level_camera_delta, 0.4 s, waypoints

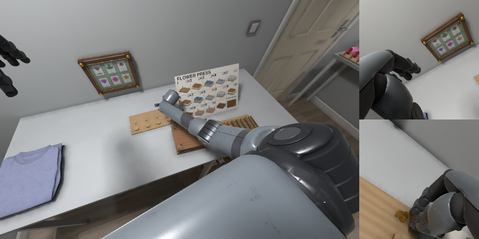R -85 727 614, 1 100 0, -26 0 97, 0, tips 17 39 124, 24 56 125, 6 44 75, -13 40 67. L -353 179 246, 0 100 0, 47 0 -88, 96, tips 17 13 122, 29 -106 123, 6 -107 125, -18 -107 121. Base. Head -28 55. Camera 757, 0 82 57, 100 0 0

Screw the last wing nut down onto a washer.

R500501501t502512494i499488494m500500497r500500496 L500499500 B500500500 E499500
